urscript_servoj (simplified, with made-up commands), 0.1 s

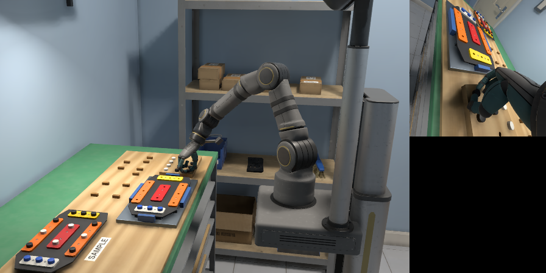R joints 52 22 21 112 41 46 -106, 440 -120 25, 0 0 -100, 71 70 0, 5, tips 15 26 90, 15 50 91, 6 37 60. Torso joints 496. Base. Camera 155 1283 608, 15 -94 -30, -99 -16 1
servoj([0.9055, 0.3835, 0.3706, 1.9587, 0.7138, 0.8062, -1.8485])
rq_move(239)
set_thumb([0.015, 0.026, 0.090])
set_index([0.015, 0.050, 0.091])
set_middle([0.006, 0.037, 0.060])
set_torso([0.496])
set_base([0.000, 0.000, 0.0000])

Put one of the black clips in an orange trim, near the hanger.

servoj([0.9053, 0.3724, 0.3699, 1.9570, 0.7111, 0.8164, -1.8397])
rq_move(255)
set_thumb([0.015, 0.029, 0.089])
set_index([0.016, 0.047, 0.090])
set_middle([0.006, 0.037, 0.058])
